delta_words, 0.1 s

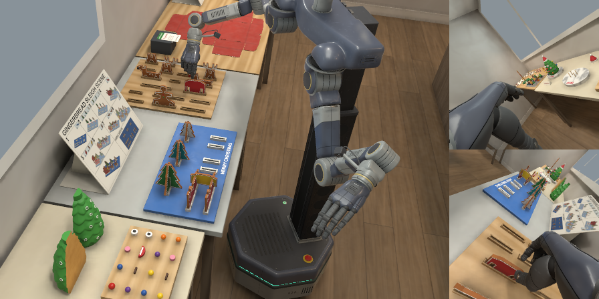R -66 1212 1901, 0 100 -1, -17 -1 -99, 11, tips 15 29 125, 15 65 126, 7 44 74, -10 41 66, -21 39 60. L 326 959 815, -32 88 -35, 61 48 64, 96, tips 15 12 123, 21 -106 124, 4 -106 125, -13 -107 122, -28 -104 102. Base. Camera 2128, 4 66 75, 100 -6 0

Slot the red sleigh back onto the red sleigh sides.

R down 4 tipaway 0 close 1t500500500i500500500m500500500r500500500l500500500 L right 0 tipaway 0 B500500500
